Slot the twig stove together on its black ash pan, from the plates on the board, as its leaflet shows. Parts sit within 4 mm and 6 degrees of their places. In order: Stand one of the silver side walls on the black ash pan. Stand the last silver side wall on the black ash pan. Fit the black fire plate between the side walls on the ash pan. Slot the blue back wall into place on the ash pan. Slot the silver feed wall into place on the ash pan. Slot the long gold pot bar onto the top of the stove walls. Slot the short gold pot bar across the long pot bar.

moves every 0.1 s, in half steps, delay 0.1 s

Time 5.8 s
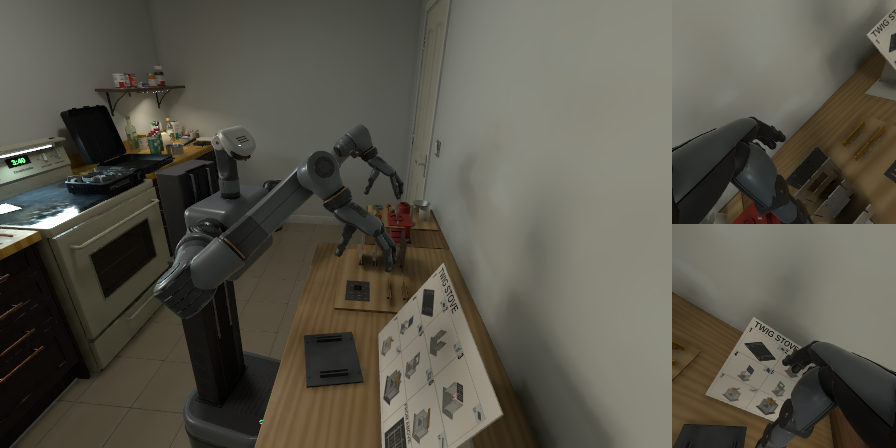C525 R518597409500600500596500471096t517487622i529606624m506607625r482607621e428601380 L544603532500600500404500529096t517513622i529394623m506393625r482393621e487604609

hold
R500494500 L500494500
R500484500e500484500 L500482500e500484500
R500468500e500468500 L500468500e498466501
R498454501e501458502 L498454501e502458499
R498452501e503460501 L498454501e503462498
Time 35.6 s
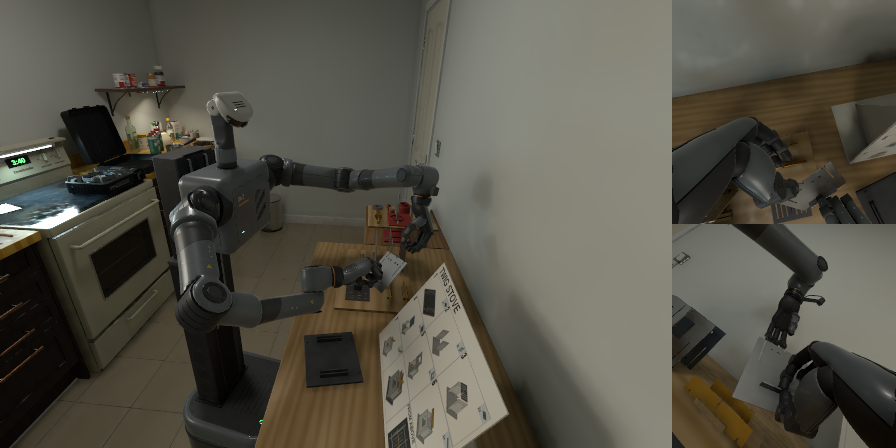C525 R537650464575564517562423515000t517538608i524550609m506545563r486543557e433615385 L559627477437567461431428490028t517475624i526431625m506431625r485430621e511599559

L495506499
hold
hold
hold
L490508492500502500500
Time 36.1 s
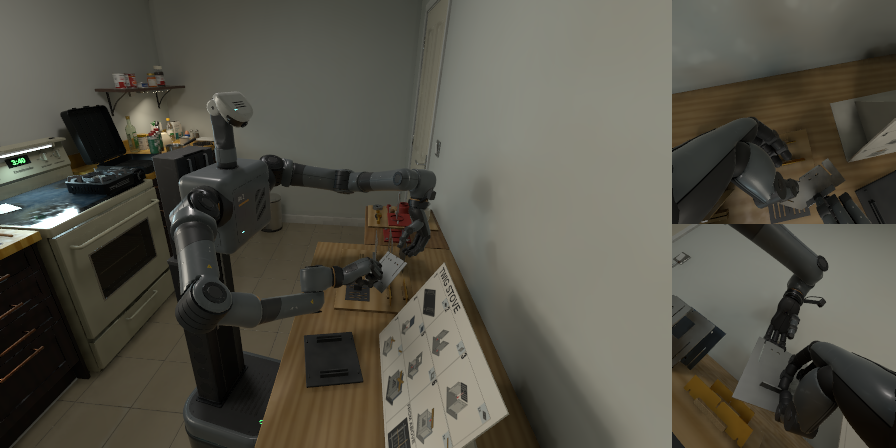C525 R537650464575564517562423515000t517538608i524550609m506545563r486543557e433615385 L558629477436567461431428490028t517475624i526431625m506431625r485430621e511601560

L482516485501504502500
L478520483
L480518486
L479520489
L478520490
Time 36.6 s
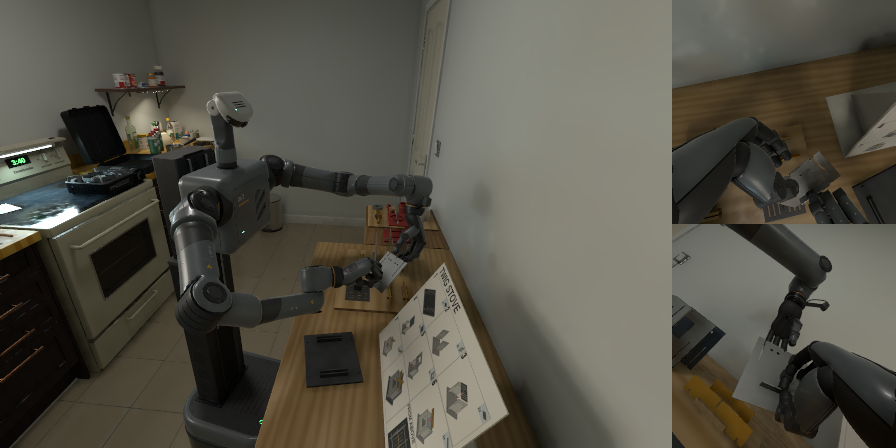C525 R537650464575564517562423515000t517538608i524550609m506545563r486543557e433615385 L553634473435566463431428491028t517475624i526431625m506431625r485430621e510603559

L480518491
L486514492
L490510495
hold
hold
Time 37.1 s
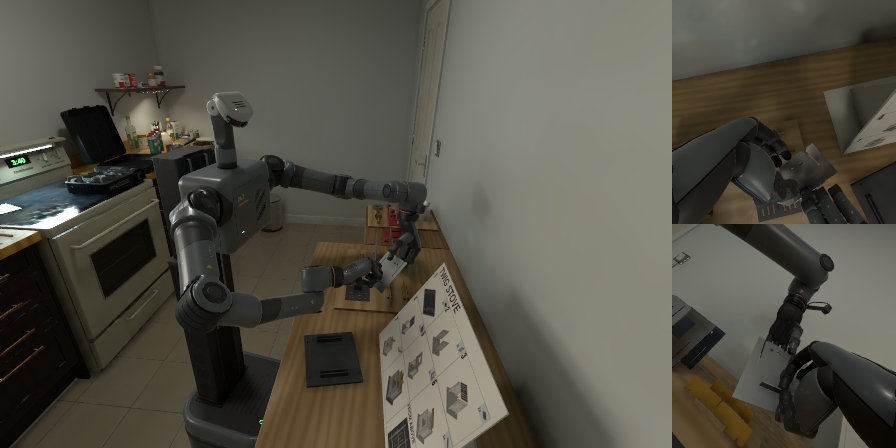C525 R537650464575564517562423515000t517538608i524550609m506545563r486543557e433615385 L549638471435566463432428491028t517475624i526431625m506431625r485430621e510606560

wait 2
L500498500t500496500i500504500m500503500r500503500
Lt500494500i499506500m500505500r500505500
Lt500494500m500505500r500505500
Lt500494500i499506500m500505500r500505500
Lt500495500i499506500m500505500r500505500
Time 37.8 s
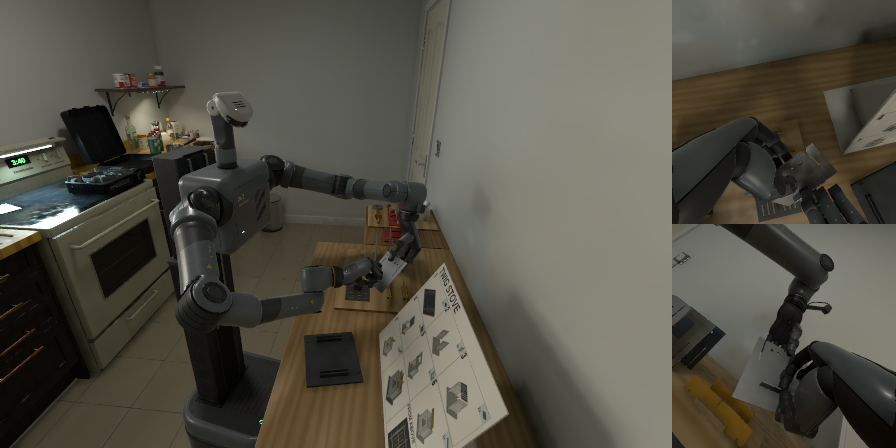C525 R537650464575564517562423515000t517538608i524550609m506545563r486543557e433615385 L549638471435566463432428491016t517469624i525437625m506436625r486436621e510606560

Lt500495500i499506500m500505500r500505500
Lt500495500m500505500r500505500
Lt500498499i500502499m500501500r500505500
Lt501494498i500504498m500502499
Lt500499500i500501500m500502500
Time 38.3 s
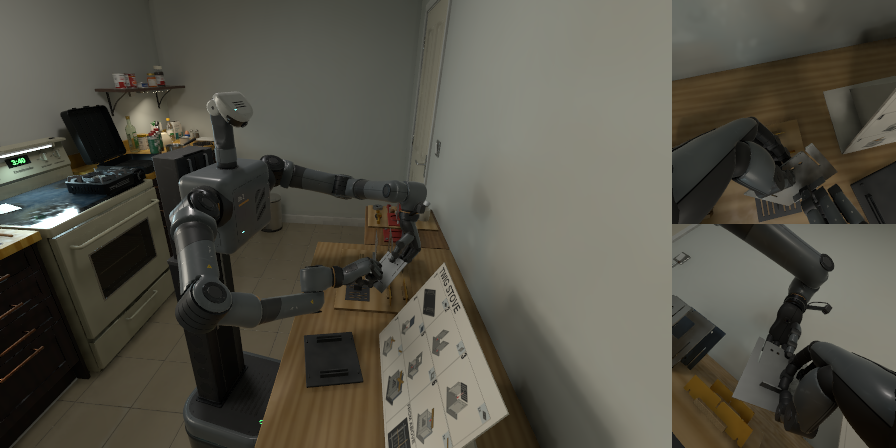C525 R537650464575564517562423515000t517538608i524550609m506545563r486543557e433615385 L549638471435566463432428491004t517463624i524444624m506441625r487443621e510606560

hold
Lt500498499i500501500m500501500r500504500
Lt501490497i500505498m500503499r500499500
Lt500497500i500503500m500503500r500503500
Rt507518490i499481483 Lt500502500i500499500m500504500r500501500
Lt500497499i500502499m500500499
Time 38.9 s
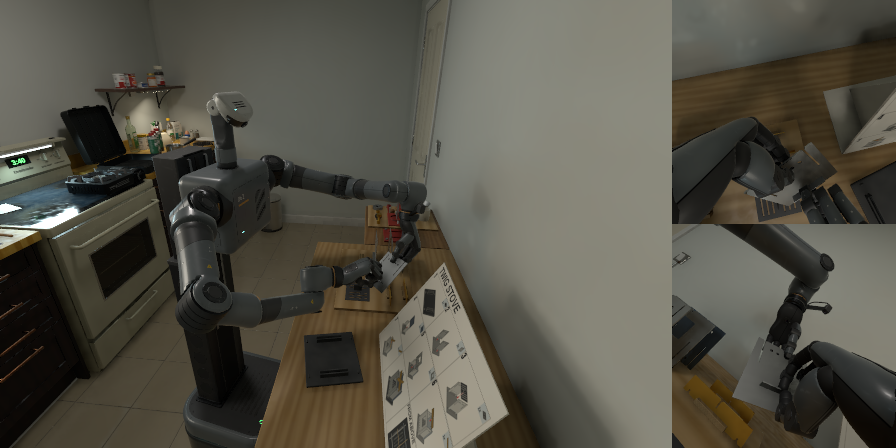C525 R537650464575564516562423515000t517538608i524550609m506545563r486543557e433615385 L549638471435566463432428491000t517461624i524445625m506445625r487445621e510606560

Lt502483493i499508496m500502498r500503499
Lt504472487i499514494m500505497r500505498
Lt504471486i499516493m500507497
Lr500505498
Li499517492
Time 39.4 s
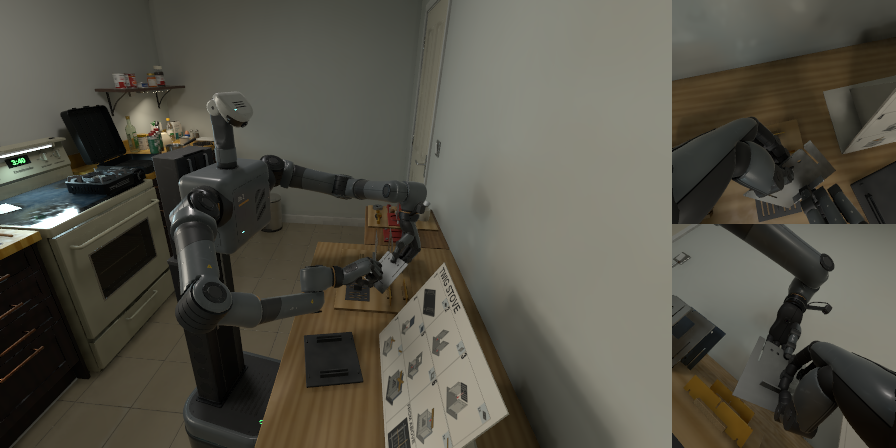C525 R537650464575564517562423515000t518538608i524550609m506545563r486543557e433615385 L549638471435566463432428491000t517459622i524446624m506446624r487447621e510606560

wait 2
Rt503510495i499490492
Rt501500500i500499500
Rt500499500i500501500
Rt500498500i500502500
Rt500498500i500502500
Rt500497500i500503500
Rt500492500i501510500m500499504r500498504
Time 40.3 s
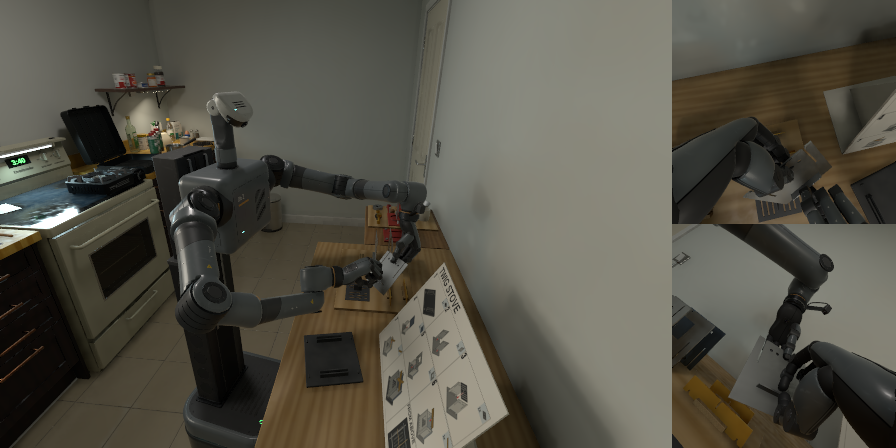C525 R537650464575564517562423515000t518535608i524552610m506545563r486543557e433615385 L549638471435566463431428491000t517459623i524446624m506446624r487448621e510606560

Rt500488500i502515499m500500506r500498506
Rt500484499i502518499m500500506r500498507
Rt500490499i501514500m500500506r500499505
Rt500493499m500500505r500499504
Rm500499505
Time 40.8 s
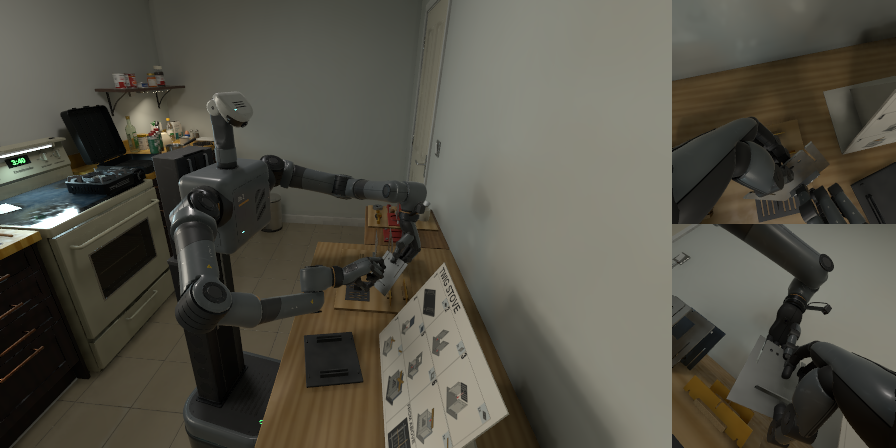C525 R537650464575564517562423515023t518519607i526573609m506544571r487541564e433615385 L549638471435566463431428491000t517459623i524446624m506446624r487448621e510606560

Rt500499500
Rr500500501
hold
hold
R497498499
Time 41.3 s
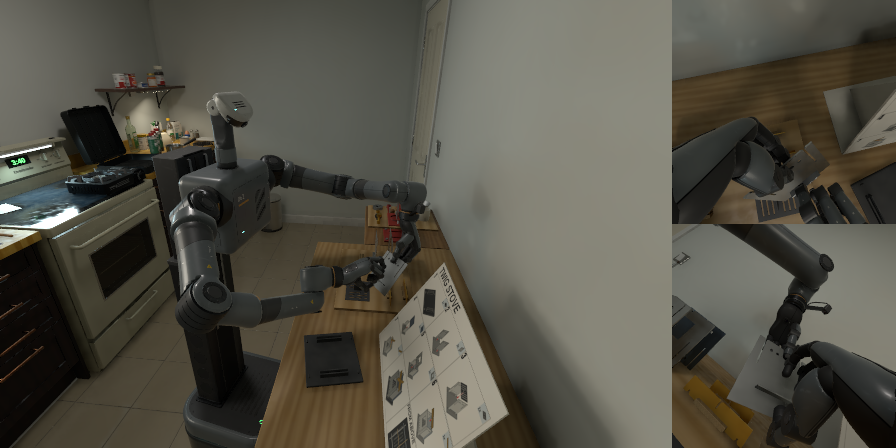C525 R537650464575564517562423515024t518518607i526574609m506543575r487540567e433615385 L549638471435566463431428491000t517459623i524446624m506446624r487448621e510606560

R493494500
R485488498
R475478494
R462466490e472470480
R449456489e461458474 Lt505472486
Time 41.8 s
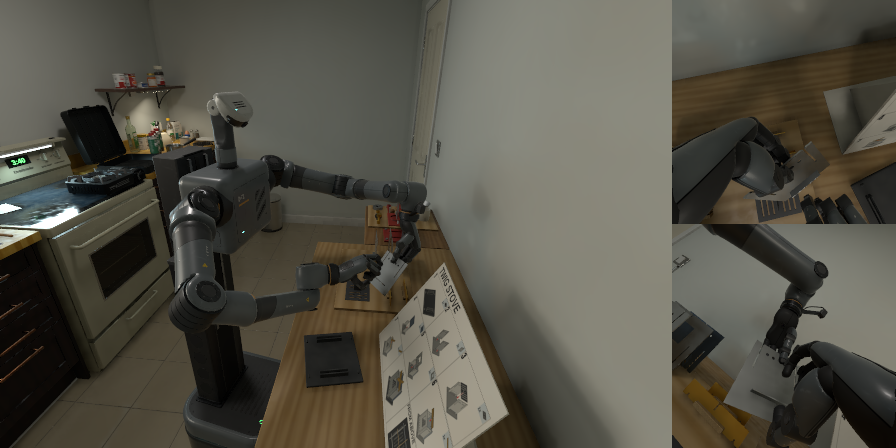C525 R533647463575564517562423515024t518518607i526574609m506543575r487540567e430613384 L549638471435566463431428491000t517459623i524446624m506446624r487448621e510606560

R444454489e458456476
R449458489
R465470493
R485486498
hold
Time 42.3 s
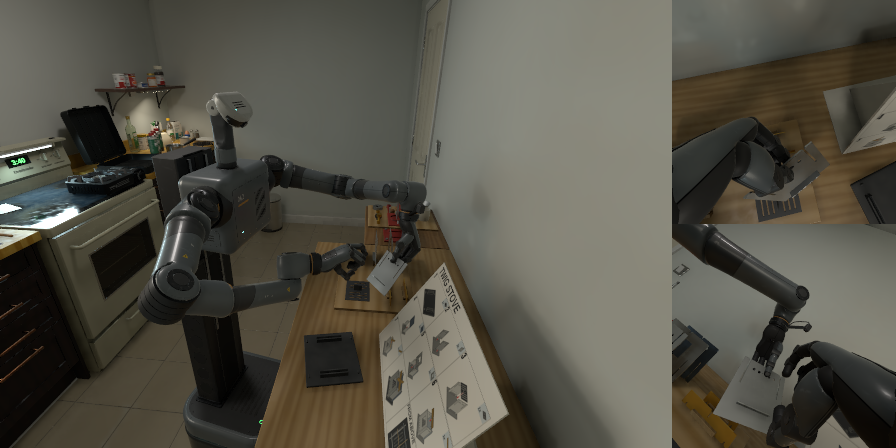C525 R521637460575564516562423515024t518518607i526574609m506543575r487540567e420603379 L549638471435566463431428491000t517459623i524446624m506446624r487448621e510606560

hold
hold
hold
R500490500
R503480501
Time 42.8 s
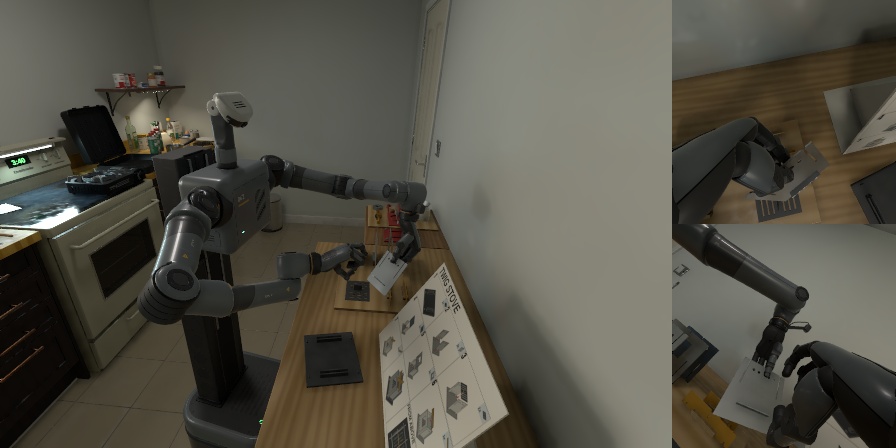C525 R521637460575564517562423515024t518518607i526574609m506543575r487540567e420603378 L549638471435566463431428491000t517459623i524446624m506446624r487448621e510606560

R509462504
R515444505
R522424506e516462500
R527410507500502500500e521454499
R528404509500504500500e527454502
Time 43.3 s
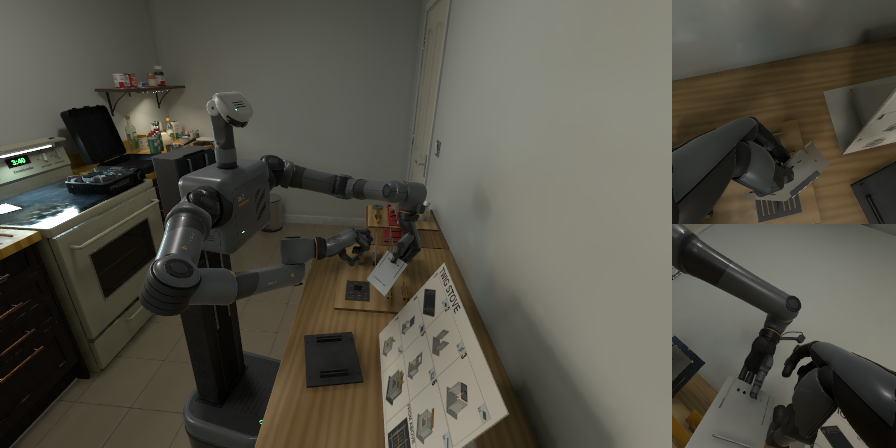C525 R526620462575564516562423514024t518518607i526574609m506543575r487540567e423595378 L549638471435566463431428491000t517459623i524446624m506446624r487448621e510606560

R528400509500506500500
R530398508
R531398509499504498500
R531398509499506498500e532452511
R531398509e530446515
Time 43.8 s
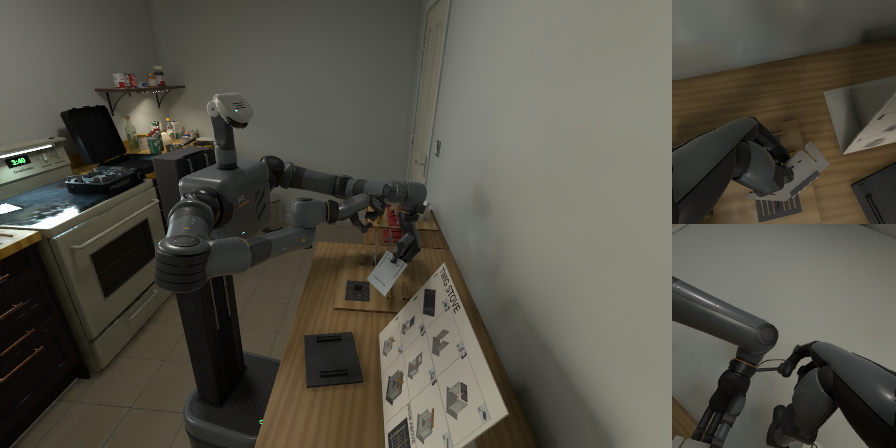C525 R534595464576564513563423512024t518518607i526574609m506543575r487540567e429585380 L549638471435566463431428491000t517459623i524446624m506446624r487448621e510607560

R531400509500504500500e529450518
R530400508500504500500e528456520
R532396507502506499500e527450521
R531398509
R531398509499504498500
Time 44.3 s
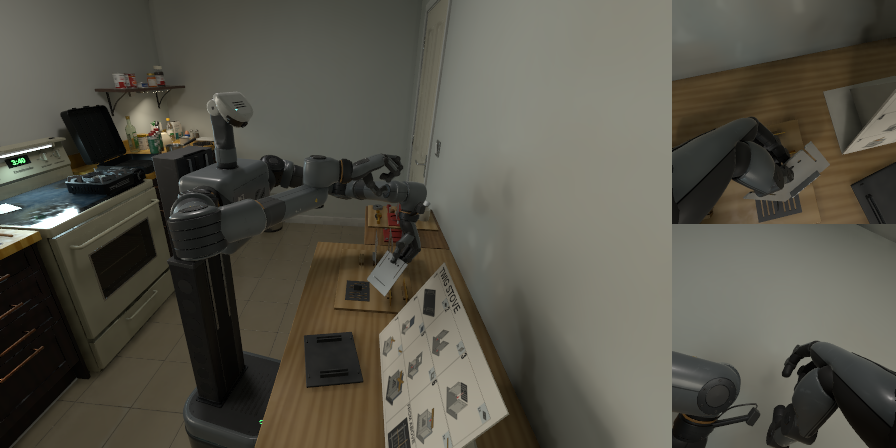C525 R544565466576564511563423509024t518518607i526574609m506543575r487540567e438569386 L549638471435566463431428491000t517459623i524446624m506446624r487448621e510606560

R531398509499504498500
R531400509499506498500e527452533
R530404508e525454534
R527412507500504500500e522460533
R525422506e521466532
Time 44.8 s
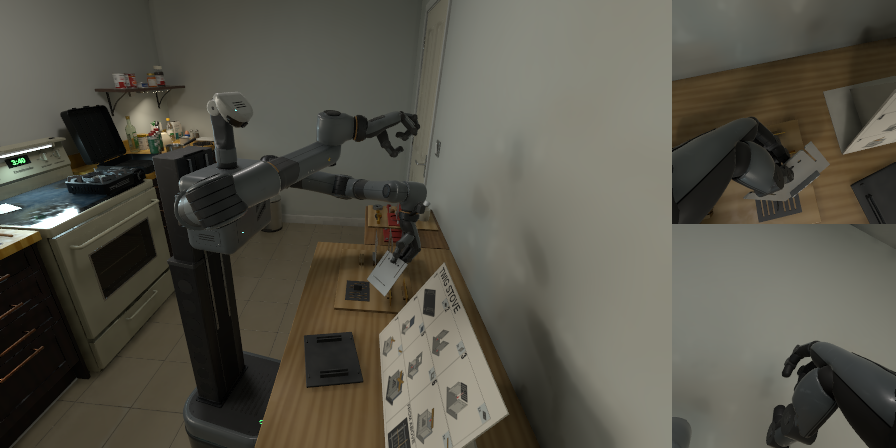C525 R552539468576564507564423507024t518518607i526574609m506543575r487540567e446557395 L549638471435566463431428491000t517459623i524446624m506446624r487448621e510606560

R519436505501502497500e516472527
R516452504
R511470503
R507482500
hold
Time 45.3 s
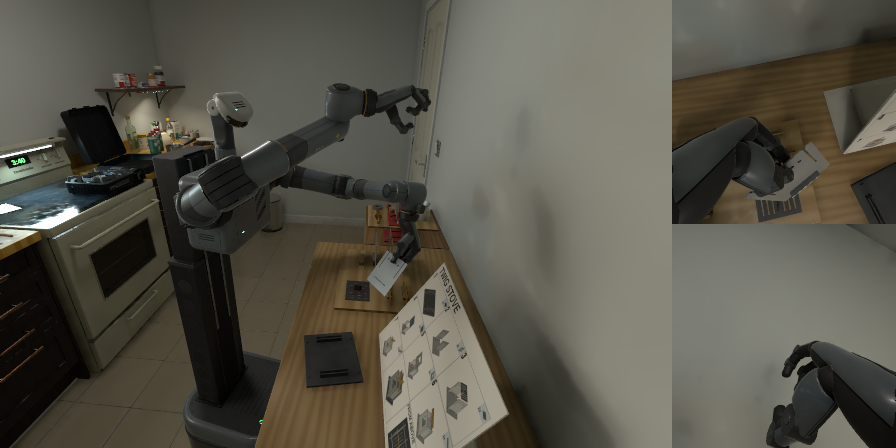C525 R556528469577564507563423506024t518518607i526574609m506543575r487540567e449552400 L549638471435566463431428491000t517459623i524446624m506446624r487448621e510606560

R498498501500500500500
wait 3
R500500500
hold
R500500500
hold
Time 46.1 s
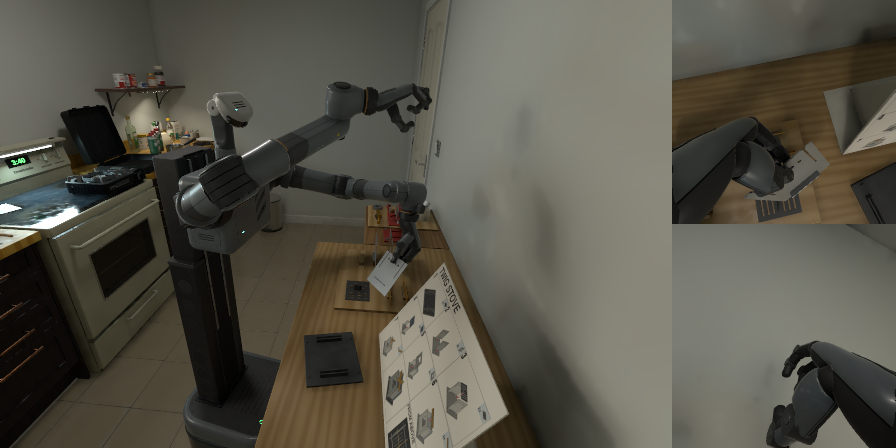C525 R556528469577564507563423506024t518518607i526574609m506543575r487540567e449552400 L549638471435566463431428491000t517459623i524446624m506446624r487448621e510606560

hold
L496496493500502500500
L490494483502504499500
L480494467502508496500
L475494454503516493500
L471494448502524492500
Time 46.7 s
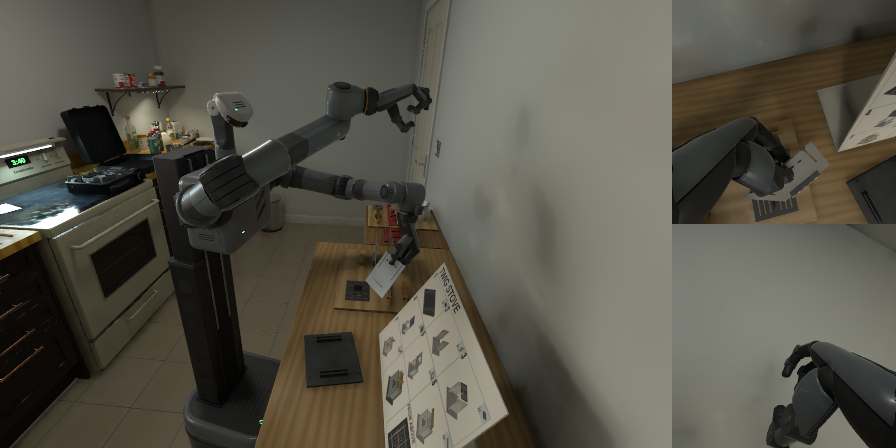C525 R556528469577564507563423506024t518518607i526574609m506543575r487540567e449552400 L547637466435568467430429493000t517459623i524446624m506446624r487448621e510606557

L471494448504530491500
L472496449504532488500
L472494449503534486500
R498500501 L469494449502536487500
L470494450499534487500t506472485r500503499
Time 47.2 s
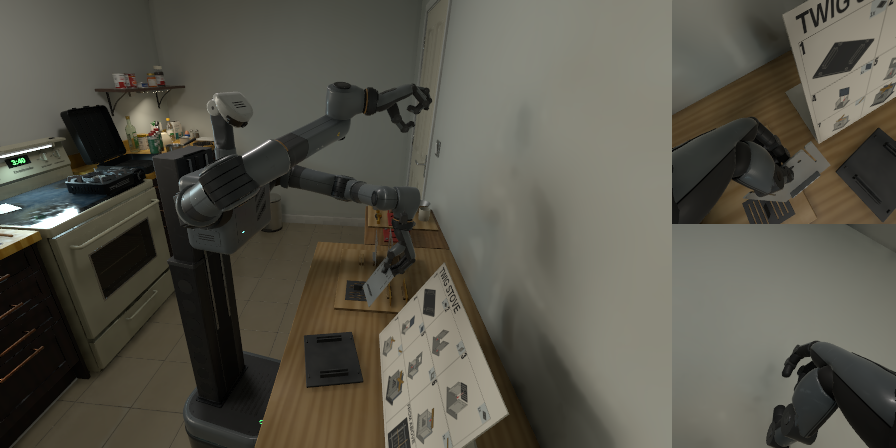C525 R556528469577564507563423506024t518518607i526574609m506543575r487540567e449552400 L539636453436576488423437513000t517459623i524446624m506446624r487448621e510602544

L470496450499534487500
L468494451499534487500
L468494451499534487500e492480460
L468494451498534485500
L468494451496534486500
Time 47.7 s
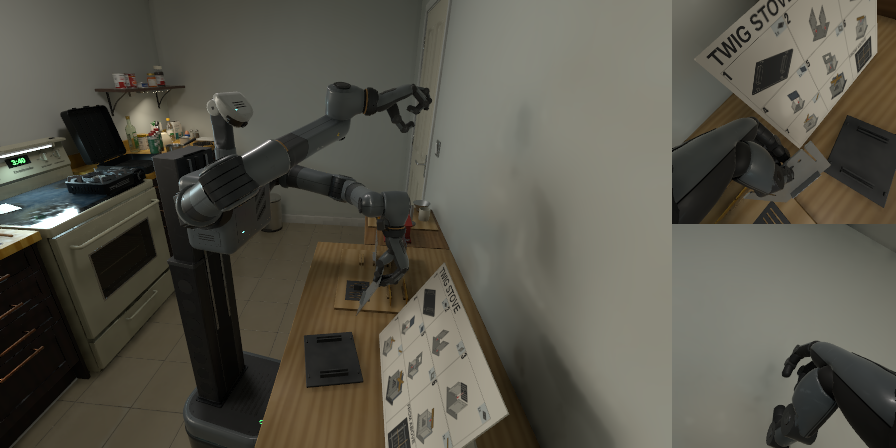C525 R556528469577564507563423506024t518518607i526574609m506543575r487540567e449552400 L531636440446584507424447538000t517458622i524445624m506446624r487448621e508599533

L467494452495534487500
L467494452495534487500
L467492452495536487500
L465492453495536487500
L466492455493534488500
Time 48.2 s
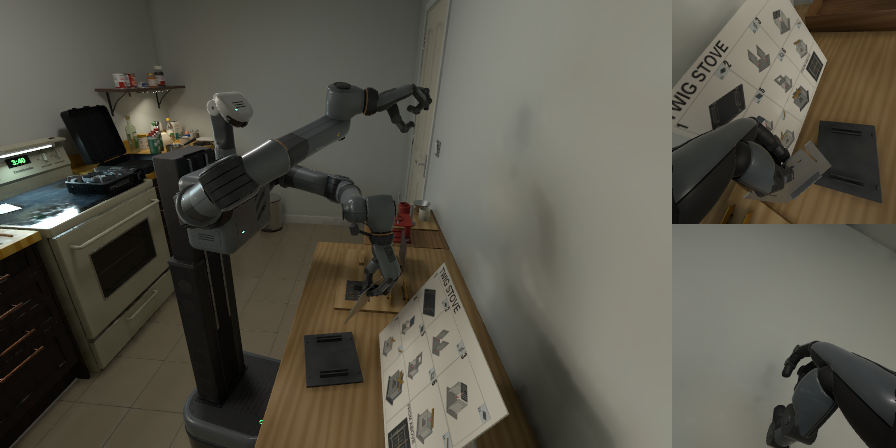C525 R556528469577564507563423506024t518518607i526574609m506543575r487540567e449552400 L523634428461590519435459564000t517458622i524445624m506446624r487448621e505596523

L464492456491534489500
L465494458491534489500
L463496457491534489500
L463496457490534492500
L463498457490534492500
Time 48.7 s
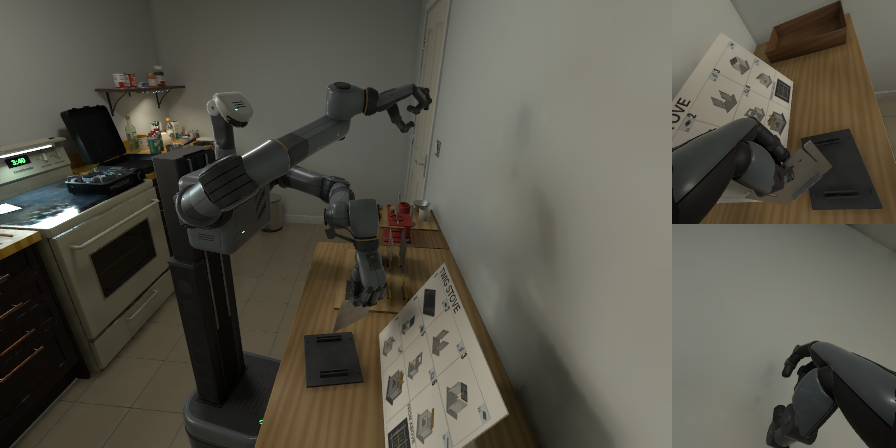C525 R556528469577564507563423506024t518518607i526574609m506543575r487540567e449552400 L514634416478595522456470585000t517458622i524445624m506446624r487448621e501595516

L464504459488534491500
L465512461488534491500
L467518464489534493500
L469520465490532495500e485504483
L475522466491526496500e487492482
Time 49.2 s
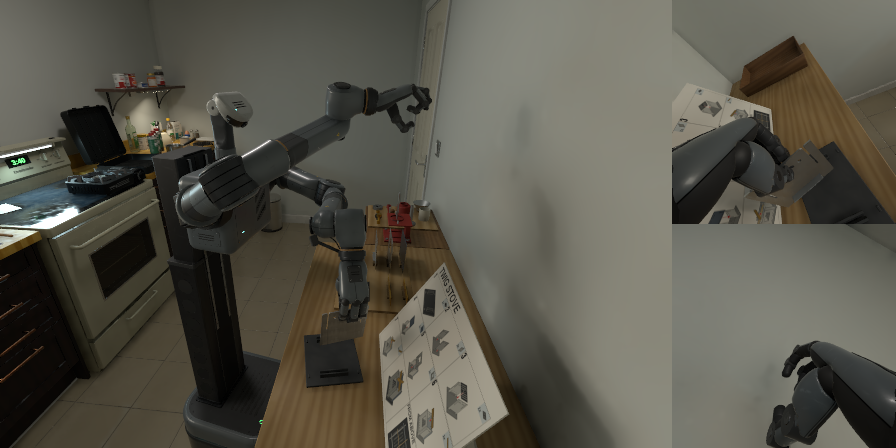C525 R556528469577564507563423506024t518518607i526574609m506543575r487540567e449552400 L504637404492598516486483598000t517458622i524445624m506446624r487448621e496597509

L476522468492520498500e487488482
L480522470495514499500e483486480
L485518479496506498500e488490484
L492510486497502499500t504473486r500504498e492492491
hold
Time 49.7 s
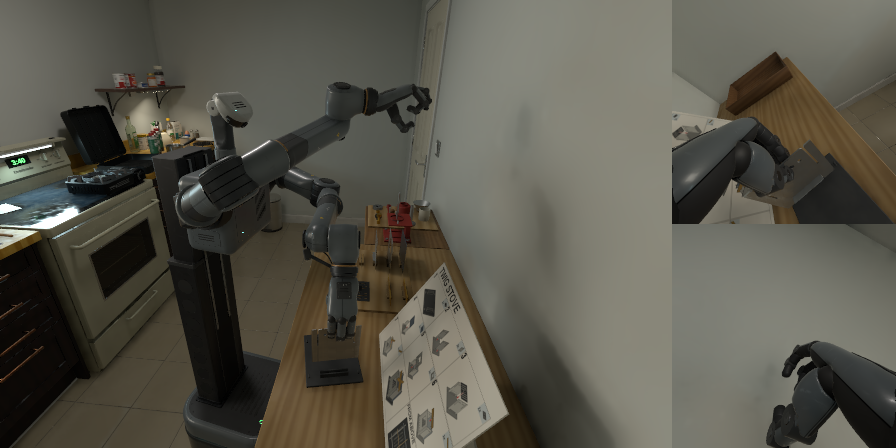C525 R556528469577564507563423506024t518518607i526574609m506543575r487540567e449552400 L500643397496599513497487599000t518458622i524445624m506446624r487448621e493594505

hold
hold
hold
L494504501488502491500
L486510504479504485500
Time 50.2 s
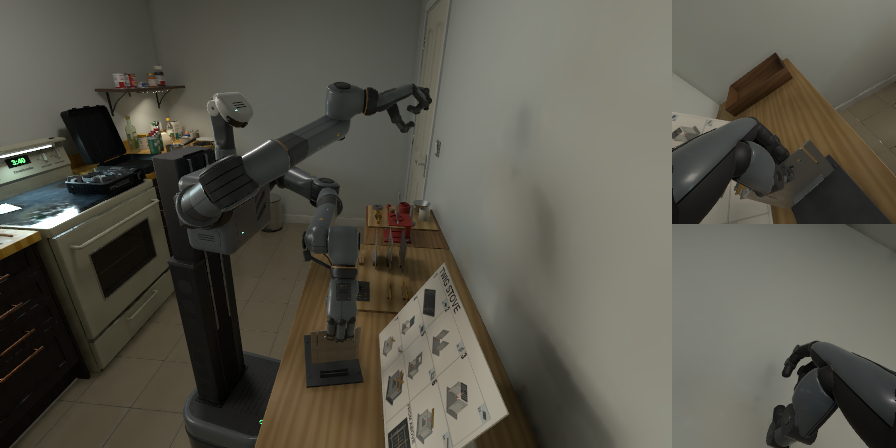C525 R556528469577563507563423506024t518518607i526574609m506543575r487540567e449552400 L500644396498600509497491600000t517458622i524445624m506446624r487448621e494594506

L486516508481504488500
L491516505490502495500
L497518502
L497518499
L497514499
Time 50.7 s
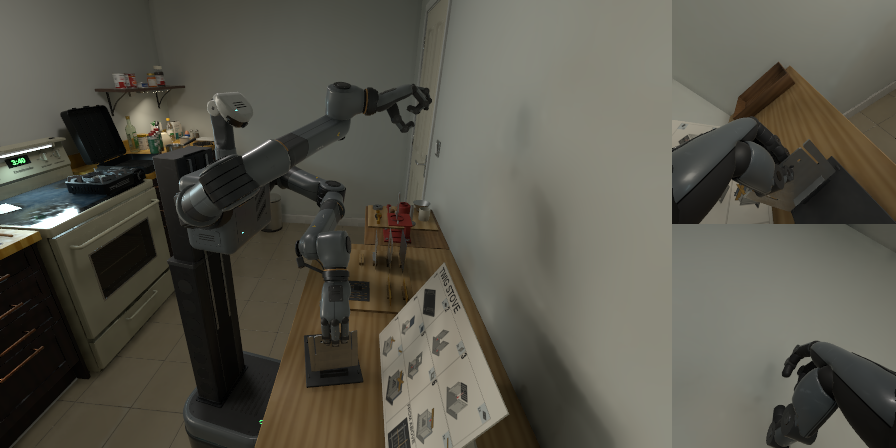C525 R556528469577564507563423506024t518518607i526574609m506543575r487540567e449552400 L498648397504600500499500600000t517458622i524445624m506446624r487448621e498598512

L496514500
L493514500
L493516497504500502500
L499518494508500505500
L503522493509500507500
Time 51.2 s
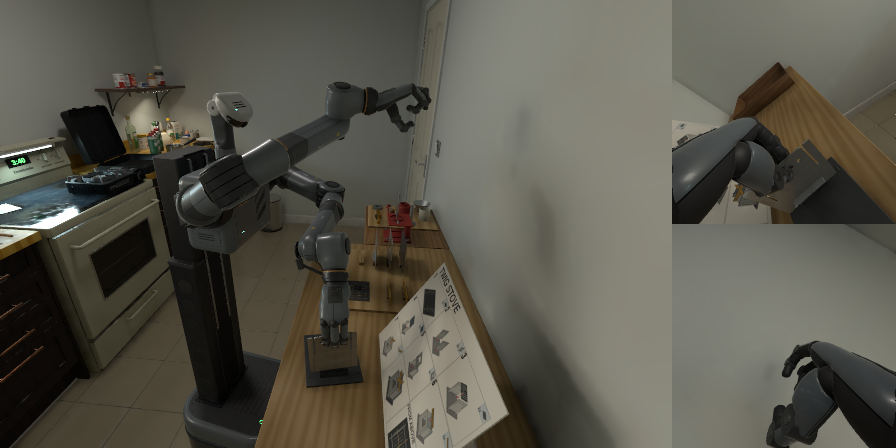C525 R556528470577564507563423507024t518518607i526574609m506543575r487540567e449552400 L498648396503600501499499600000t517458622i524445624m506446623r487448621e496599510

L506522494508500509500e486496485
L505522497508500509500e487492482
L502522499e491498489
hold
hold
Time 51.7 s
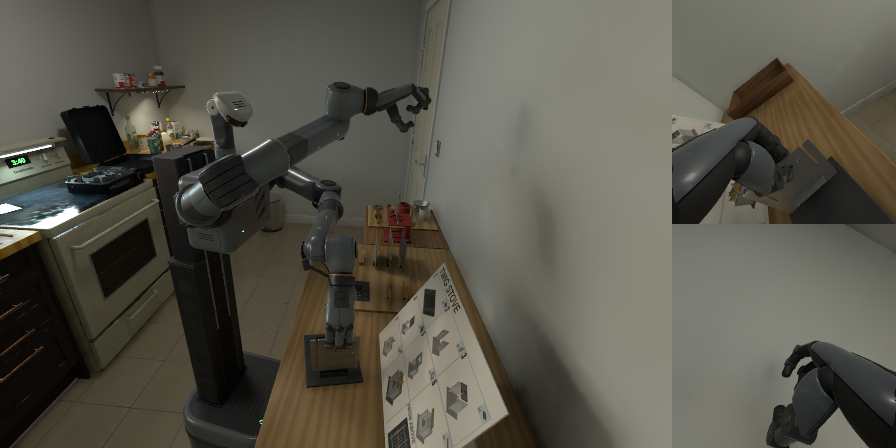C525 R556528470577563507563423507024t518518607i526574609m506543575r487540567e449552400 L500649395498600504499496600000t517458622i524445624m506446623r487448621e494597507

hold
L497512502
L497504502e503486501
L497496499e502480499
L497492499e501480497
L497492499
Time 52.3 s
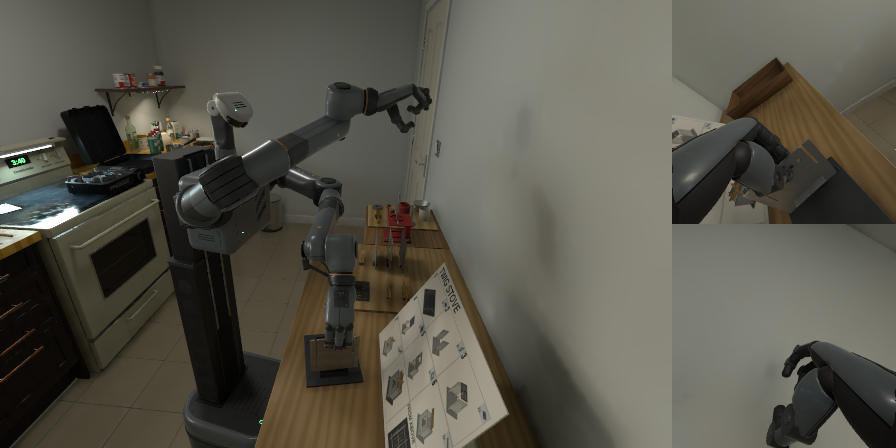C525 R556528469577564507563423506024t518518607i526574609m506543575r487540567e449552400 L499648395497600506499494600000t517458622i524445624m506446624r487448621e494593507

hold
L499496503
hold
hold
L497496507489502493500
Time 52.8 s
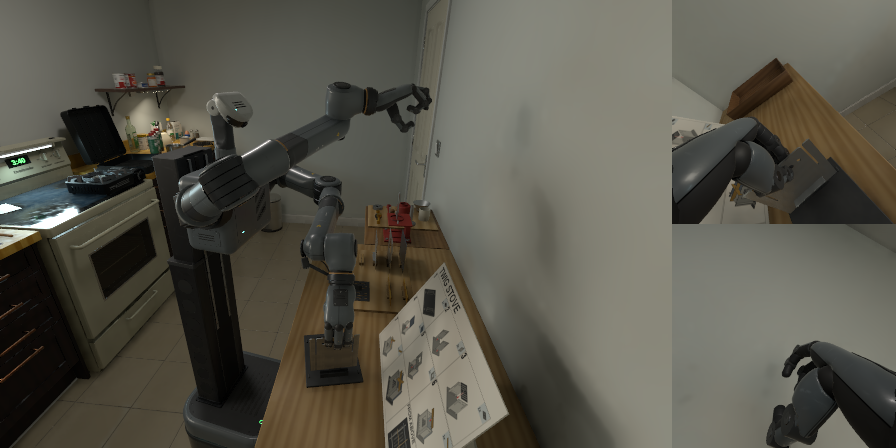C525 R556528469577564507563423506024t518518607i526574609m506543575r487540567e449552400 L499648395498600506499494600000t517458622i524445624m506446624r487448621e495593507

L494494513478504487500
L493494516482502490500
R500500504 L495496510491502496500
L497504502
L498514497500500500500
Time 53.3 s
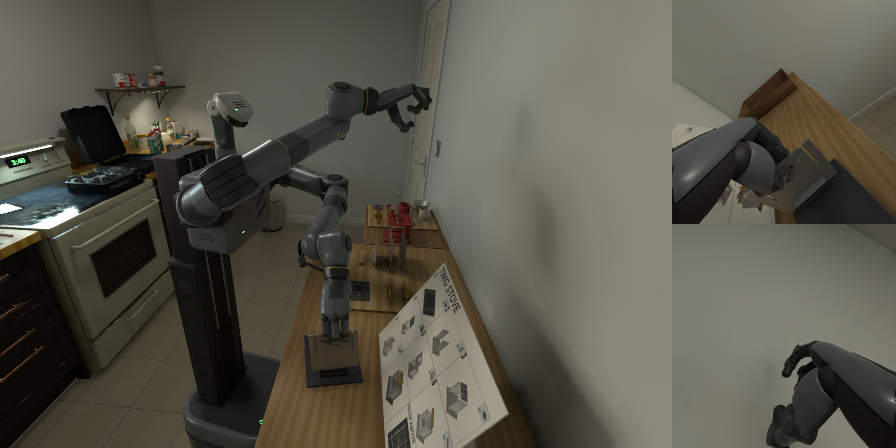C525 R556528470577564507563423507024t518518607i526574609m506543575r487540567e449552400 L498647398504600493501507600000t517458622i524445624m506446624r487448621e500594515

L499516498
L498512501
L496506500
L495502499503500501500
L500502496505500504500
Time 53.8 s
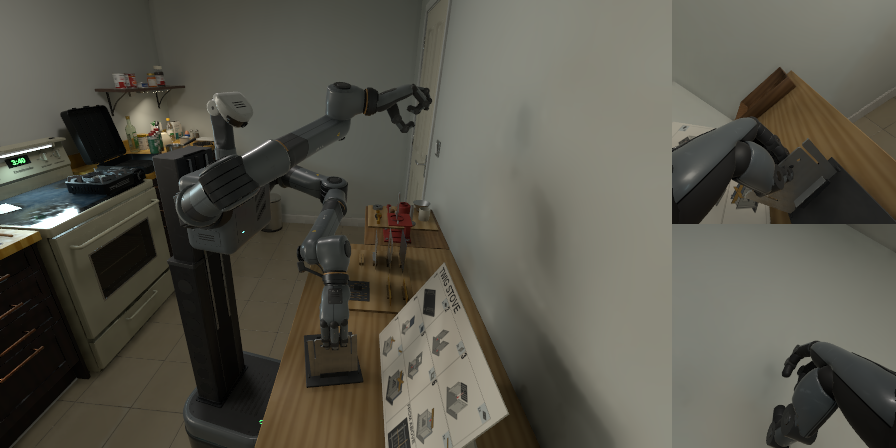C525 R556528469577564507563423506024t518518607i526574609m506543575r487540567e449552400 L498650397504600494501506600000t517458622i524445624m506446624r487448621e500596514

L506502494505500509500
L510504494505500509500
L511504496506500506500
hold
L500500500501500502500
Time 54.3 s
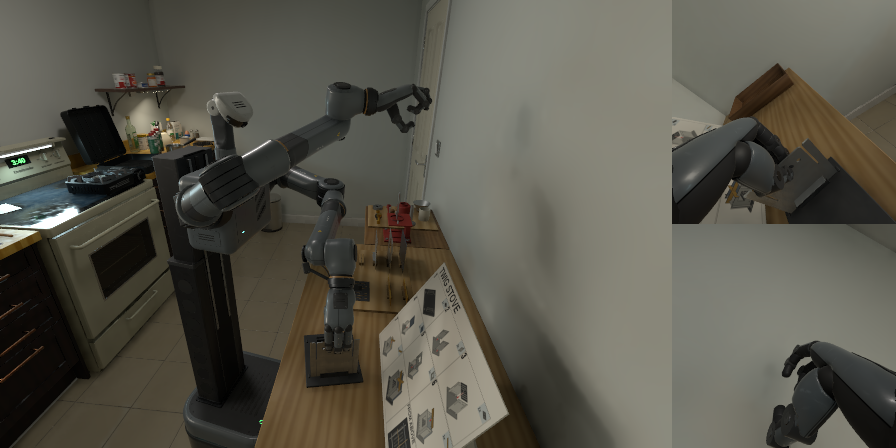C525 R556528469577564507563423506024t518518607i526574609m506543575r487540567e449552400 L499651396498600499500501600000t517458622i524445624m506446624r487448621e497596510

hold
hold
hold
Rt500498503i500504505m500500504r500500501
Rt499491512i501513513m500503520r500499513
Rt499479515i502524514m500524541r500511539 Lt503474486m500507496
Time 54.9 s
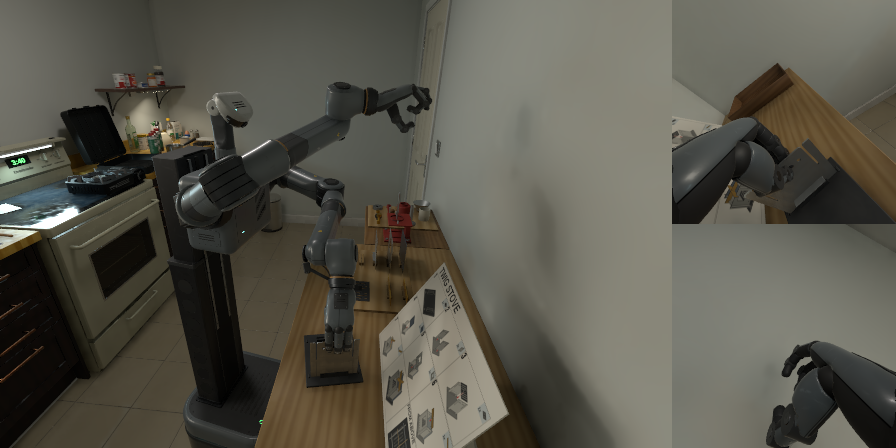C525 R556528469577564507563423506027t517517609i527577613m506543577r487540567e449552400 L499651396498600499500501600000t517458622i524445624m506446624r487448621e497596510

Rt500474511i502526508m500555544r497547553
Rt500478503m500554529r495564540
Rm500538509r496549518
Rt500495499m500519500r498523501
Rr499512498
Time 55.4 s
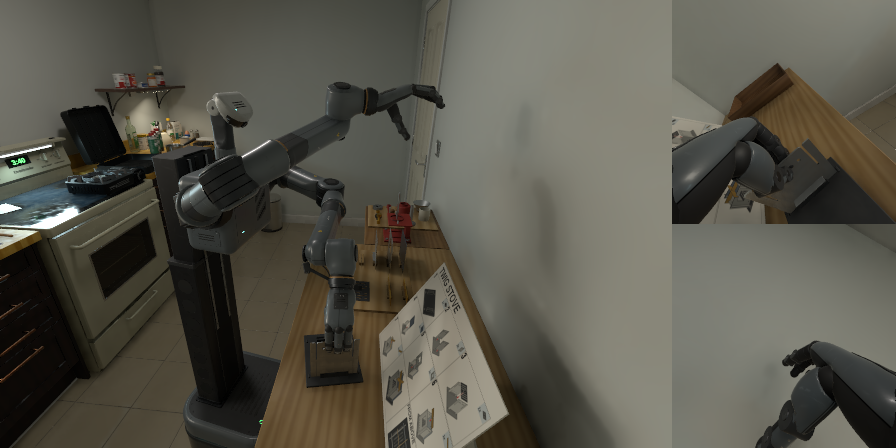C525 R556528469577564507563423506096t517488622i529606624m506600625r483598623e449552400 L499652396498600499500501600000t517458622i524445624m506446623r487448621e497596510

hold
Lt502483493i499511496m500504498r500502499
Lt500497499i500502499m500501499r500501500
L501498502t500501500i500499500m500499500r500499500
L500496500t500501500i500499500m500499500r500498500
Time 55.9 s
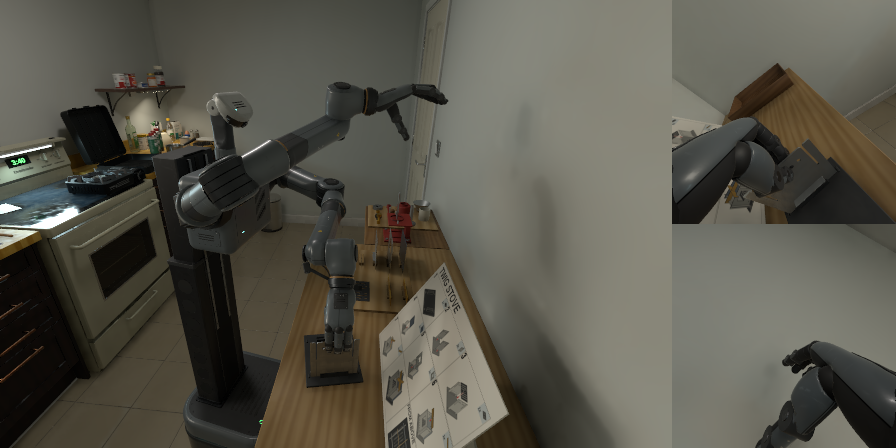C525 R556528469577564507563423506096t517487622i529606624m506607625r482607621e449552400 L499651396498600499500501600000t517460622i524444625m506445624r487447621e497596510

L500494500t500501500i500498500m500498500r500497500
L500490500t500502500i500498500m500497500r500497500
L500486500t500509500i501492500m500492500r499490500
L500478500t500514501i501488500m500488501r499490500
L500472500i501491500
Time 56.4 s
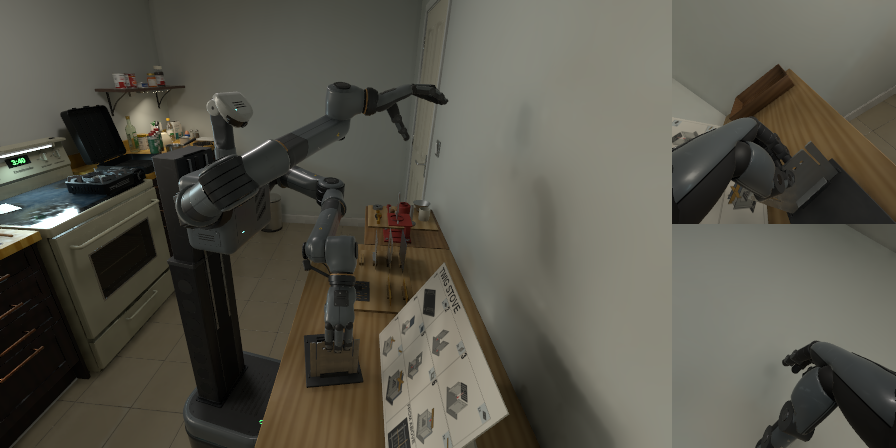C525 R556528469577564507563423506096t517487622i529606624m506607625r482607621e449552400 L499648396498600499500501600014t517467623i525436625m506437624r486438621e497595510

L500468500r499492500
L498470501e503480501
L498478501t500502500m500499500e502482503
L500488500
L500494500
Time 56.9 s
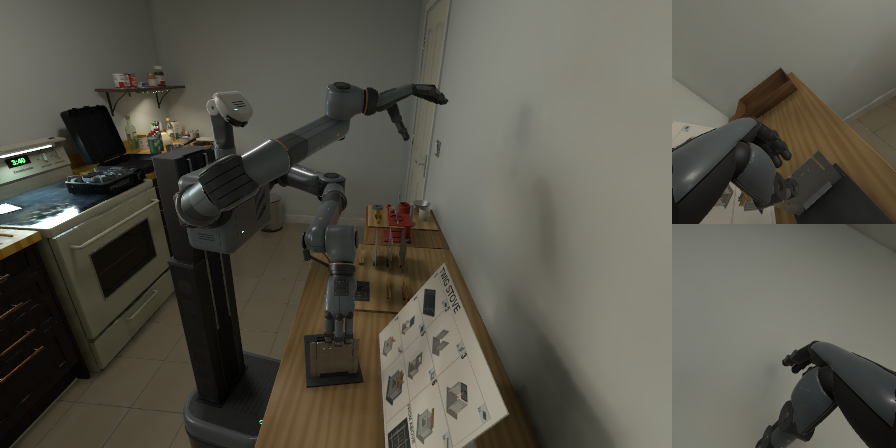C525 R556528469577564507563423506096t517487622i529606624m506607625r482607621e449552400 L499642396498600499500501600027t517475623i525431625m506431625r485431621e498591511

hold
hold
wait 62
Rt500512502i499495501m500495500r500495500 L502492503
Rt500518502i499489501m500489500r501489500 L508482509
Rt500517501i499489501m500488500r501489500 L519472524
